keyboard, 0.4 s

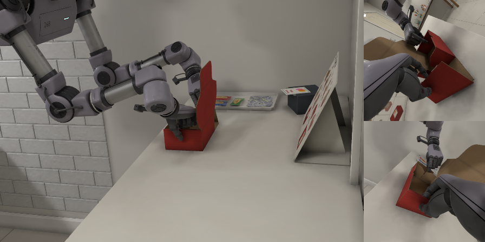R -44 536 1366, 10 98 18, 45 -21 87, 0, tips 15 39 123, 21 53 126, 5 44 63, -12 43 55, -28 40 51. L 43 532 1573, 39 88 -26, 16 21 96, 14, tips 14 -26 124, 22 -66 125, 5 -43 68, -11 -40 61, -27 -38 55. Base. Camera 588, -3 34 94, 100 8 0

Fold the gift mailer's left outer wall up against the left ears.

L> a7 f8 s22 i1 l2 z24 thumb 1 14 -1 index 1 -7 1 middle 0 -1 3 ring 0 0 2 little -1 0 2
